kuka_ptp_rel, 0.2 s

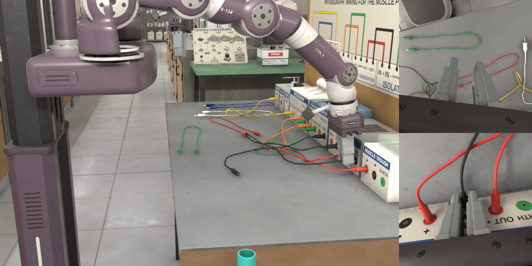R joints -12 86 7 35 -2 43 14, 630 -72 828, 15 0 -99, 1 100 0, 11. L joints 60 15 30 97 6 47 -90, 240 470 1048, -1 -19 -98, 42 89 -17, 24. Torso joints 799. Base. Camera 140 -1134 1217, 10 96 -28, 99 -10 -1

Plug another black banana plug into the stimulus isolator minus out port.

R: PTP_REL {A1 0.12, A2 1.52, A3 -1.23, A4 -1.52, A5 0.23, A6 0.96, A7 -0.24}
R: GRIP(0.0)
